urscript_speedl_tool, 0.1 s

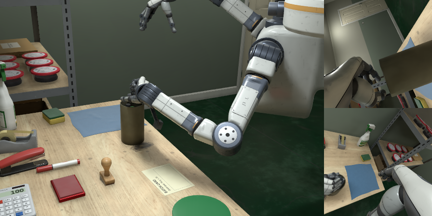R -11 225 1290, 0 100 0, -95 0 32, 96, tips 15 -12 123, 21 106 124, 4 106 125, -13 107 122, -28 104 102. L -116 453 1211, -78 35 53, -54 6 -84, 11, tips 15 -29 124, 16 -65 125, 7 -43 73, -10 -41 66, -22 -39 60. Camera 624, 1 38 93, 100 -2 0

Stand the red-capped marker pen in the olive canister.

speedl(in_tool([0.000, 0.000, 0.000, 0.00, 0.00, 0.00]), a=5) # right
rq_move(0) # right
set_thumb([0.000, 0.000, 0.000]) # right
set_index([0.000, 0.000, 0.000]) # right
set_middle([0.000, 0.000, 0.000]) # right
set_ring([0.000, 0.000, 0.000]) # right
set_little([0.000, 0.000, 0.000]) # right
speedl(in_tool([-0.071, 0.143, 0.003, -0.53, 0.23, -0.33]), a=5) # left
rq_move(202) # left
set_thumb([0.000, 0.000, 0.000]) # left
set_index([0.000, 0.000, 0.000]) # left
set_middle([0.000, 0.000, 0.000]) # left
set_ring([0.000, 0.000, 0.000]) # left
set_little([0.000, 0.000, 0.000]) # left
